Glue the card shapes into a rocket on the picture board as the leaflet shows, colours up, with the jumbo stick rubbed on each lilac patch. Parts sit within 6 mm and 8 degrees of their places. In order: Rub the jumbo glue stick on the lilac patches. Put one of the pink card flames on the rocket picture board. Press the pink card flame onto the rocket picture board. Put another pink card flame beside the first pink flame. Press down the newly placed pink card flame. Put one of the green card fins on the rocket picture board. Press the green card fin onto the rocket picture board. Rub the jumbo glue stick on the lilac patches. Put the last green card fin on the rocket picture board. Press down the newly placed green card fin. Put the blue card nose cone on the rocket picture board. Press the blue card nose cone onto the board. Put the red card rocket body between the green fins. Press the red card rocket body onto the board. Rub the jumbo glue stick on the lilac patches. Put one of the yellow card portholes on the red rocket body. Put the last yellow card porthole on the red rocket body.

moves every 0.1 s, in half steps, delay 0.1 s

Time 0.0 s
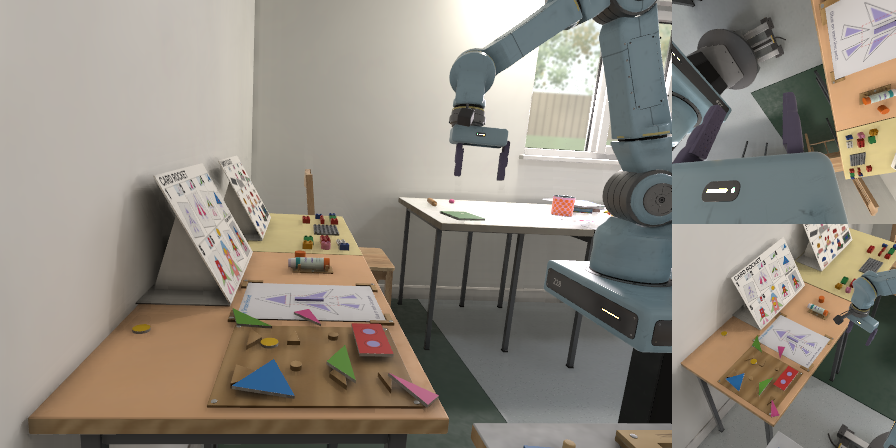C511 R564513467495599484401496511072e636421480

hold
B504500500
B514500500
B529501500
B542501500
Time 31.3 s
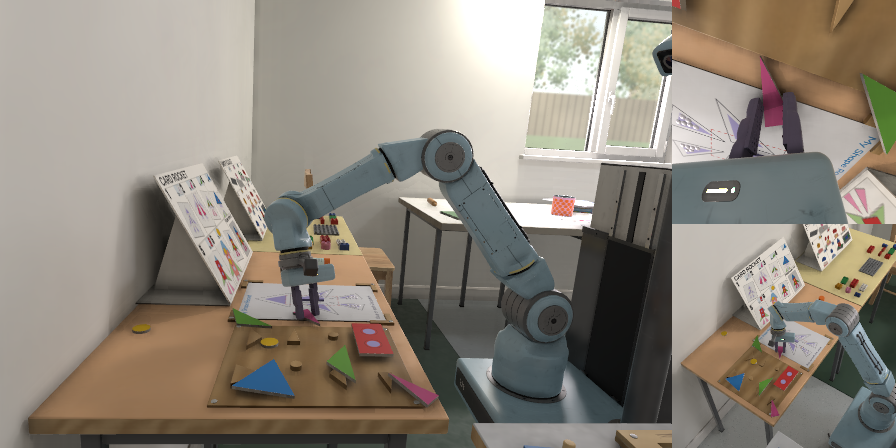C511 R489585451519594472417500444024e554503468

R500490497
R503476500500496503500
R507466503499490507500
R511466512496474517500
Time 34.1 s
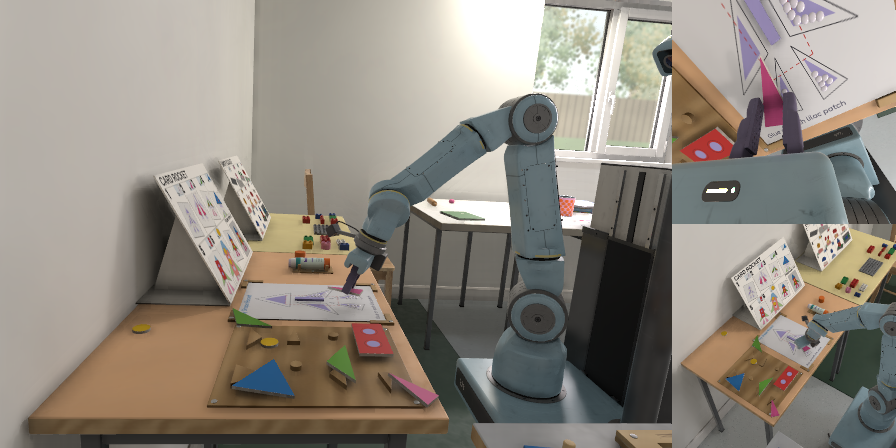C511 R513578475466594506526503596023e596483478

R505508504
hold
hold
R500500500502500501500
hold
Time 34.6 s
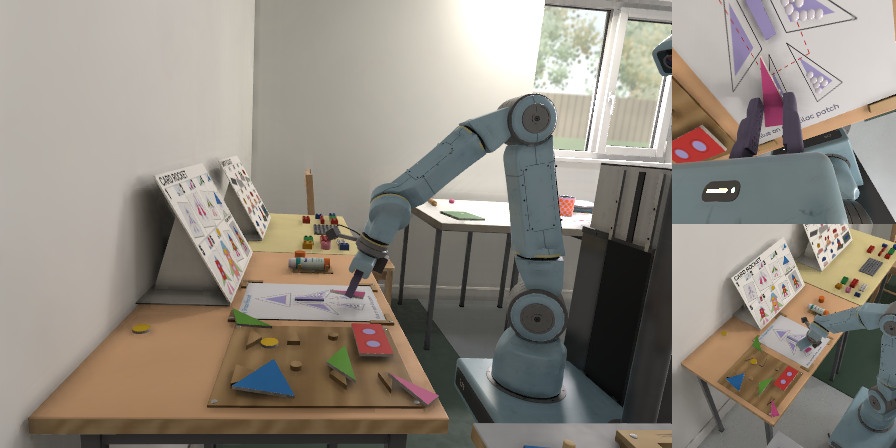C511 R514579476467594507522501598023e596484479

hold
hold
R499508502498500499500
R499516502
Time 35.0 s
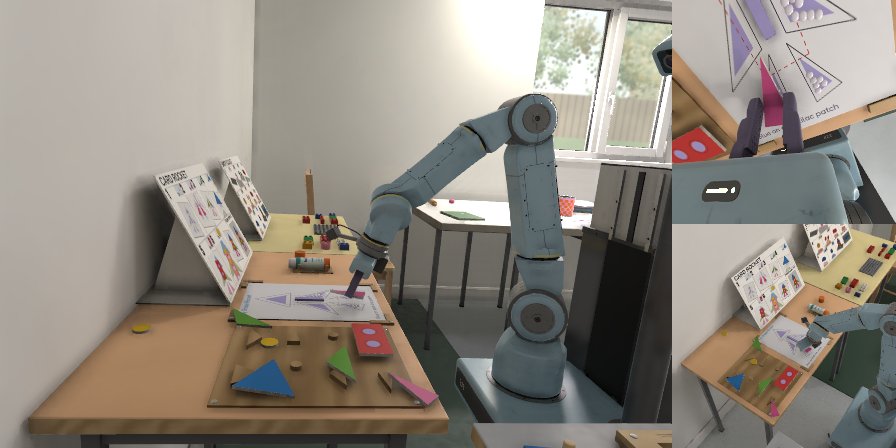C511 R514580476466594507522500598023e596483479

R500518503
R502516501
R500516503
R500514500498502499500
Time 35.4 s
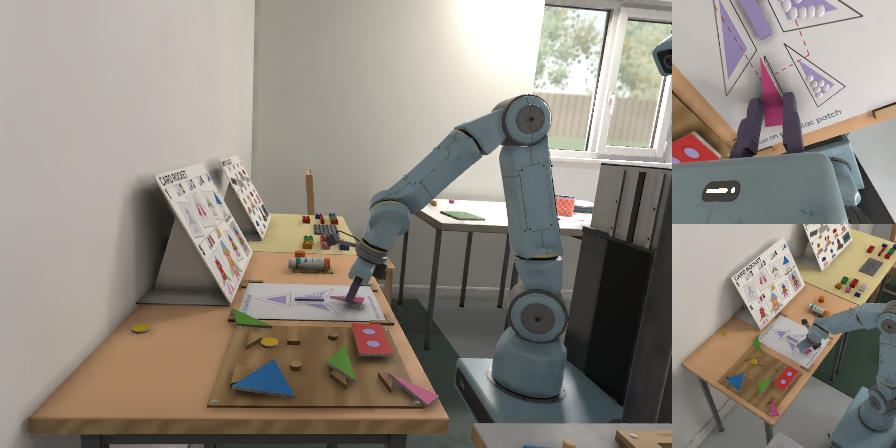C511 R514583476467594507522501598023e594484480

R500508500
R500504500500500500500
hold
hold
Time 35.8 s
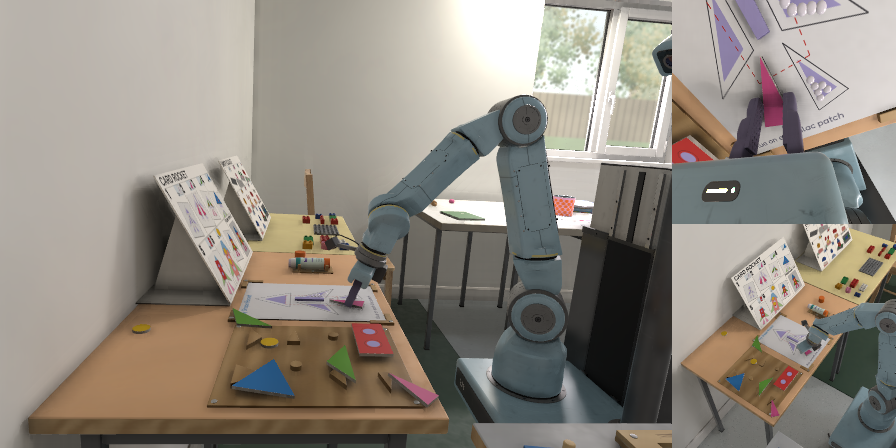C511 R514585476467594506522501597023e592484480

hold
R500500500500500500510
R500500500500500500508
hold
hold
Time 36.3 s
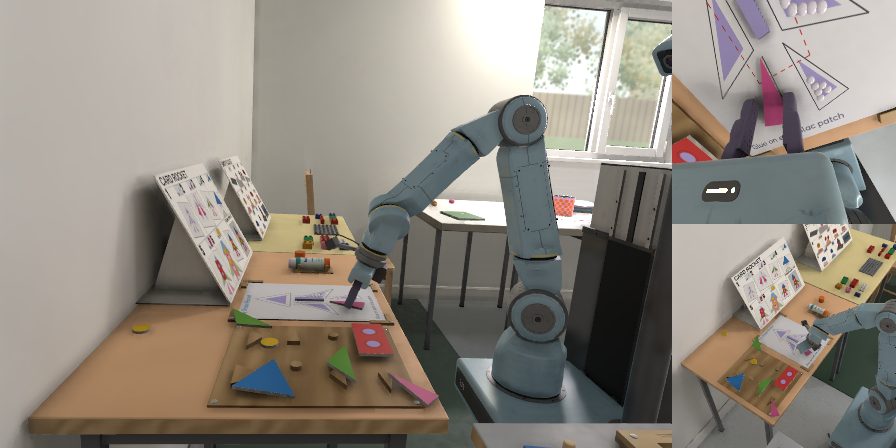C511 R514585476467594506522501597032e592484480

R499496502
R500490503
R498488493
R493490477494500501500
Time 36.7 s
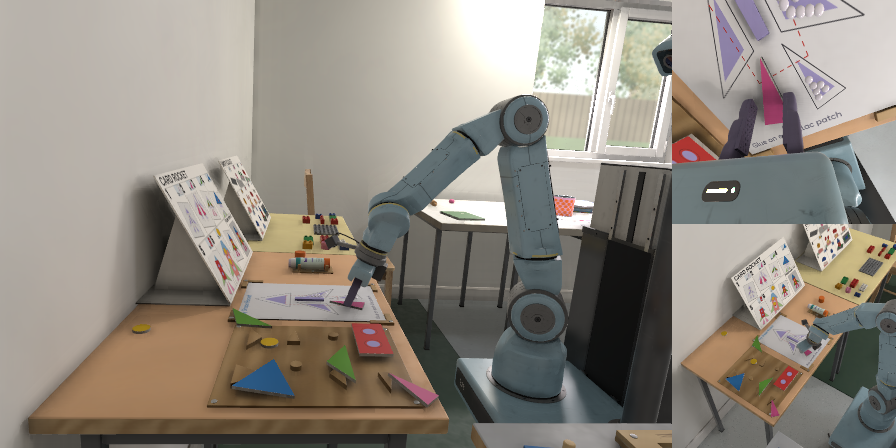C511 R514584476467594506522501597032e593484480

R493498471
R498504483497500500500
R498508493
R498512499
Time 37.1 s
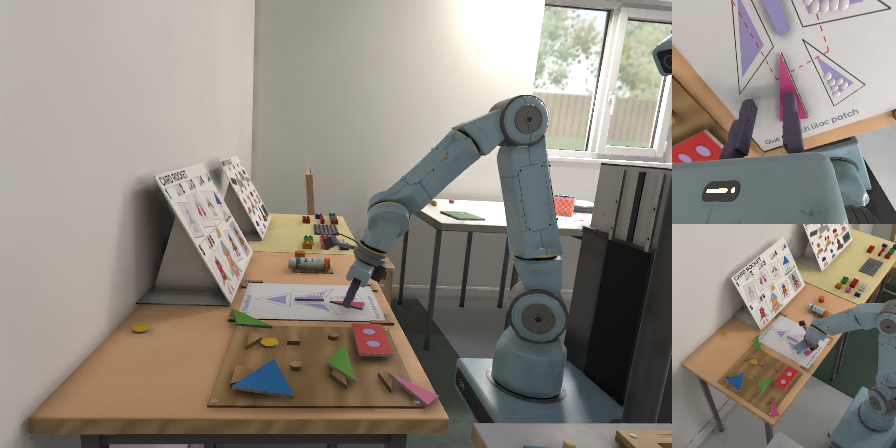C511 R512583472467594504522504597032e593484479

R500512500
hold
hold
R501492498500500500505
R501478496
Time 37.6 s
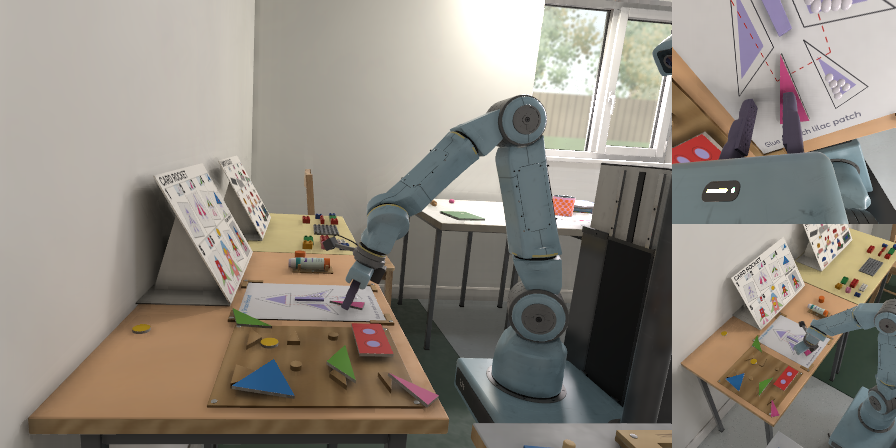C511 R512584472466594504522504597032e592485480

R503466487497504500500
R506462474494512501500
R511466455490534502500
R516472438483556502500
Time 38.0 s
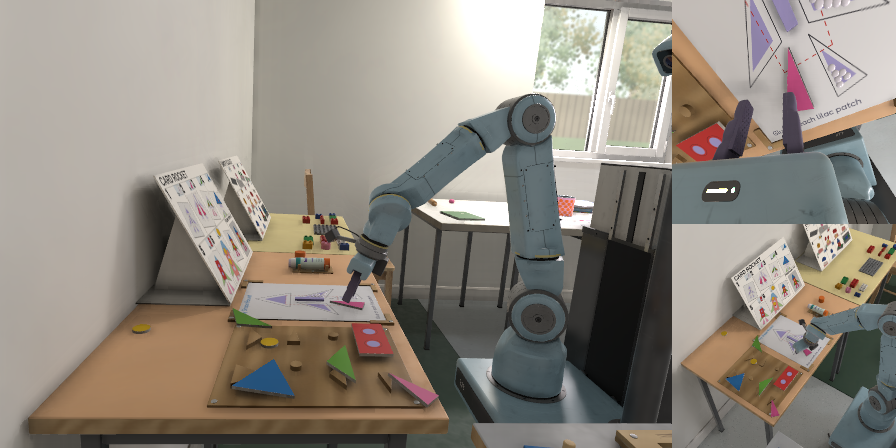C511 R513578469466594503526506596037e596484478

R517478434479566504500
R516484438478568505500
R514490442476568504500
R514492442476570504500
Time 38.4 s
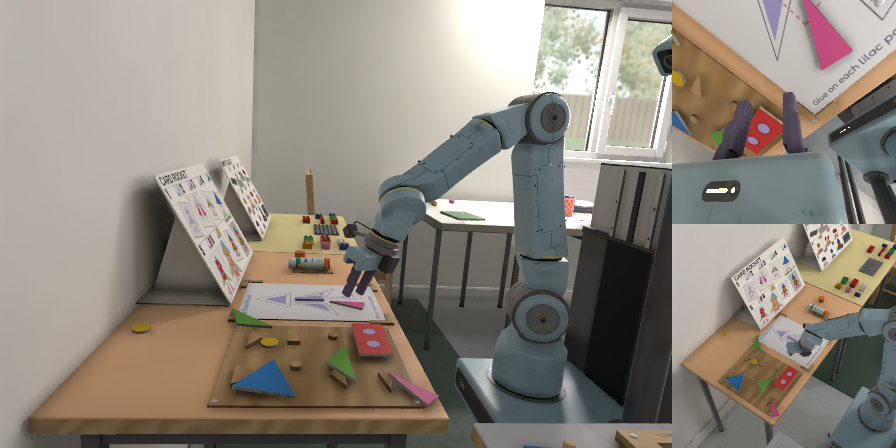C511 R517573456466594506565519573037e600483474

R514494444479568504500
R515494446478568505500
R514496444478570505500
R515496443478572505500
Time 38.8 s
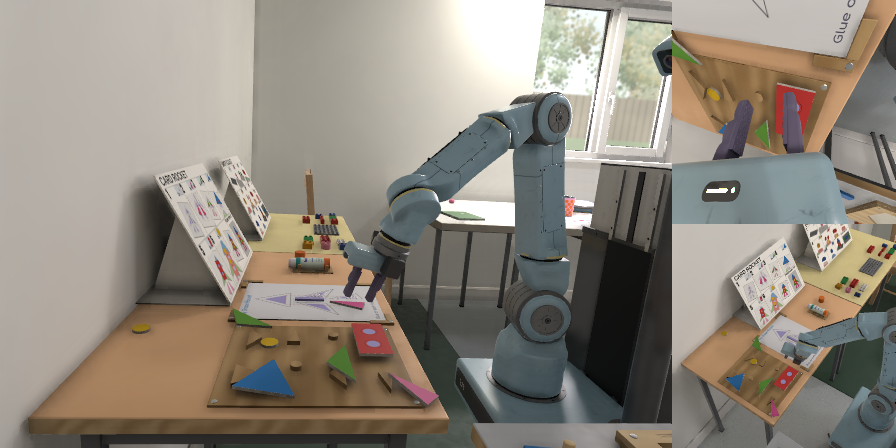C511 R520572443466594507591531528037e600483471

R514498444477572507500
R514498444477570507500
R512498443477570507500
R515500443477572507500
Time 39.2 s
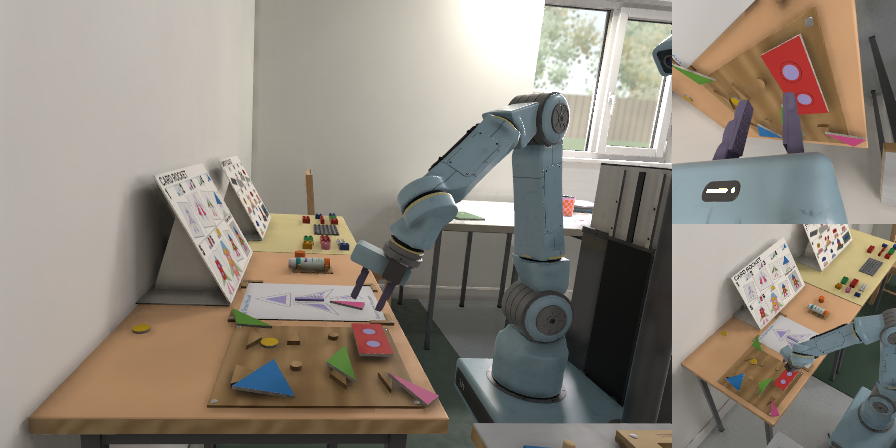C511 R523571431466594509590535472037e598483469

R515500443477574507500
R515500440475574508500
R515502440477574510500
R516502438475578508500
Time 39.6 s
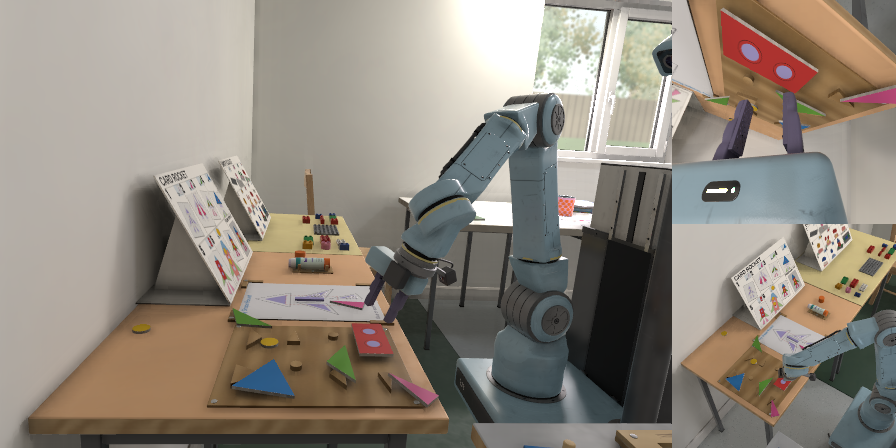C511 R526571419467594511559530425037e594485465

R516504436474580510500
R517504434473580512500
R517506431473580512500e472514465
R515506433476580511500
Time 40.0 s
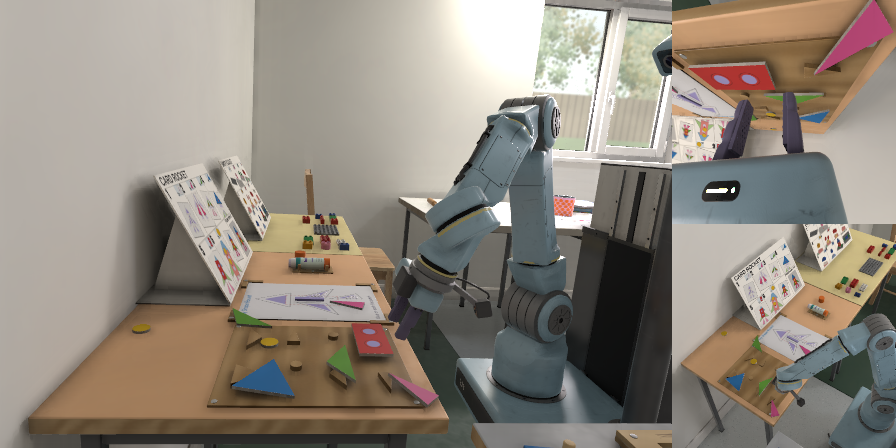C511 R530571405467593513504515401037e589487457

R517508431476576511500
R518510430476568511500
R515514443482550509500
R510518459492528504500
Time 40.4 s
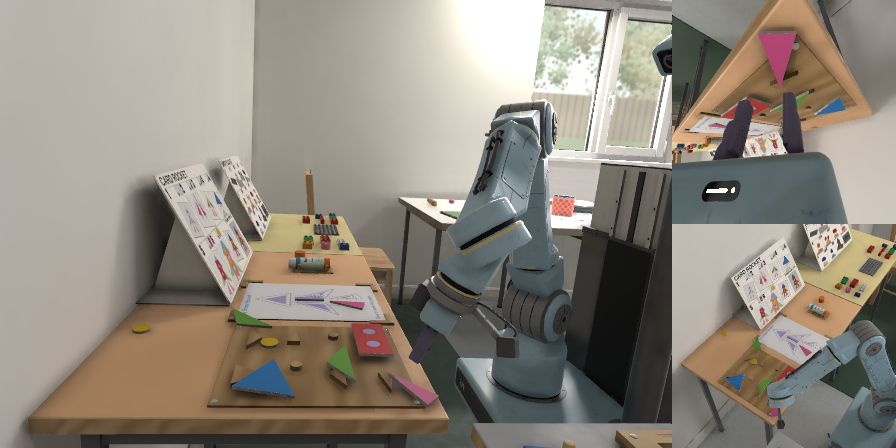C511 R534573390467593515450496414037e584490448

R505512478496510502500
R502506491
R501500498500500500500
hold
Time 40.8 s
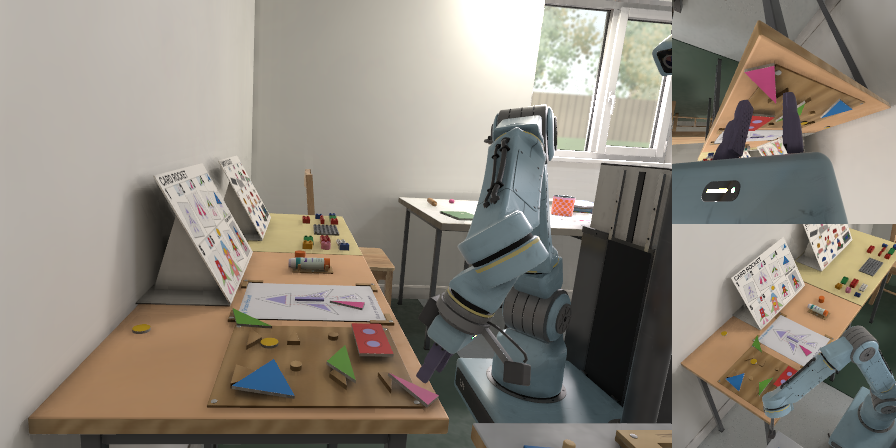C511 R535575384467593516439491421037e582493443

hold
R497508507498500499500
R493516512
R487522516497500497500
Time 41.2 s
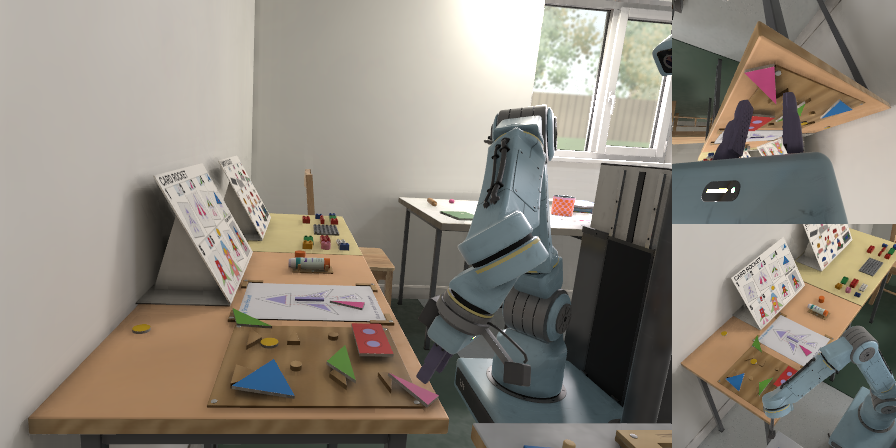C511 R535577385467593515439492421037e582493444

R487524516498500496500
R489522514
R491518511498502499500
R495516506498502499500
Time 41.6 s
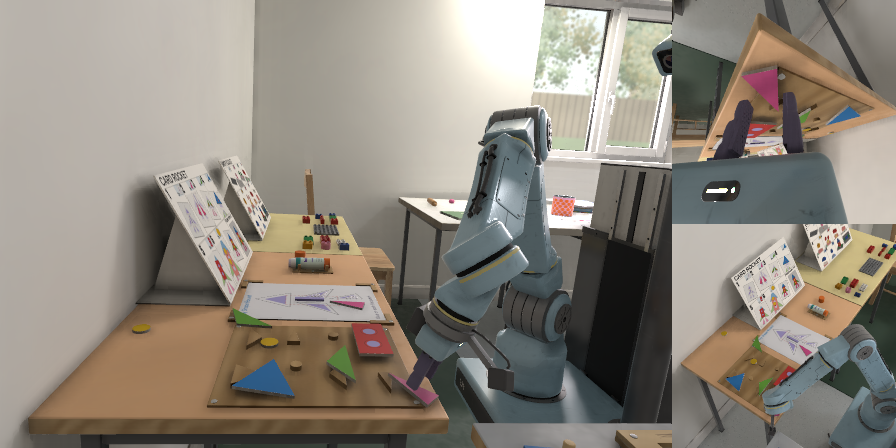C511 R532581388469594514439492421037e580493444

R497518503
R502514501
R503506503
R502502501
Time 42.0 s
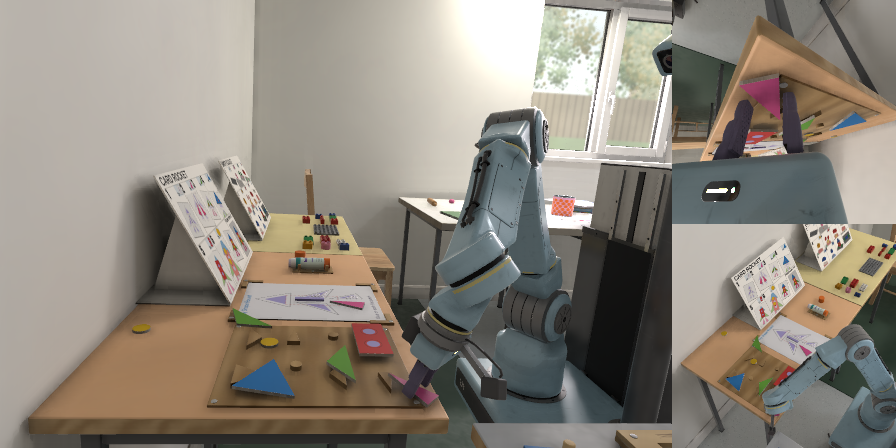C511 R532584389470594514438492422037e578494444

hold
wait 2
R500500500500500500484
hold
hold
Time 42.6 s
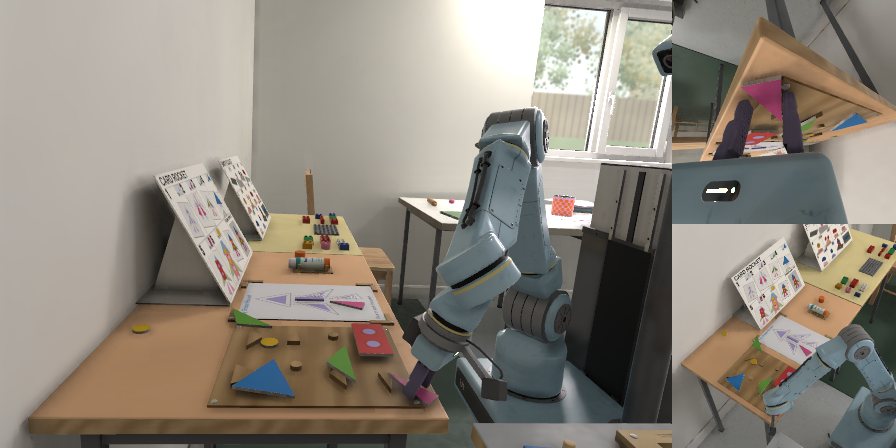C511 R532585389470594514438492422037e579494444

hold
R500500500500500500493
hold
R500496500
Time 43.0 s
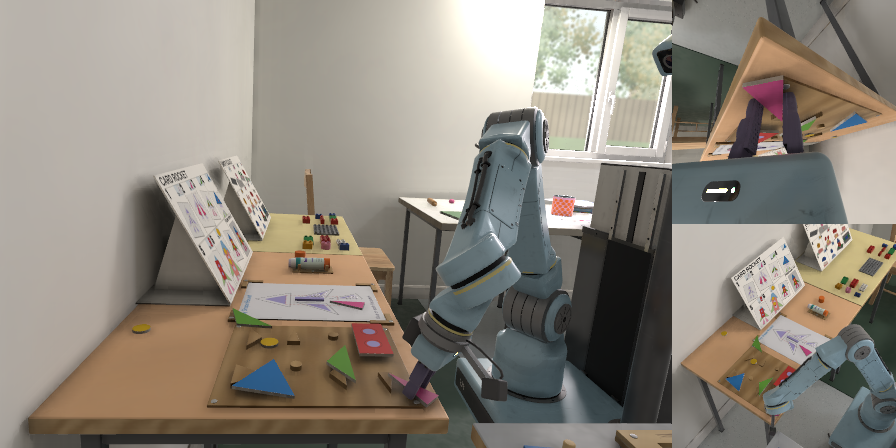C511 R532585389470594514438492422024e579494444

R500488497
R499478504
R497470520500498500500
R491468547500492497500
